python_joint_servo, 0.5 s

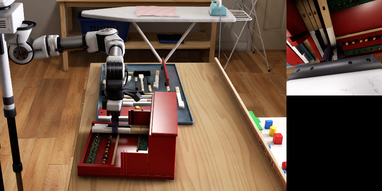R joints -5 96 90 95 84 90 95, 631 -365 62, 0 1 -100, -10 -100 -1, 15. Torso joints 601. Base. Camera 654 -1842 843, 5 91 -40, 100 -5 1
arm.servo_j([-0.083, 1.684, 1.562, 1.664, 1.458, 1.574, 1.657])
arm.gripper.move(0.015)
torso.move(0.601)
base.move(0.000, 0.000, 0.000)

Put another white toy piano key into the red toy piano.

arm.servo_j([-0.083, 1.668, 1.581, 1.667, 1.476, 1.557, 1.655])
arm.gripper.move(0.008)
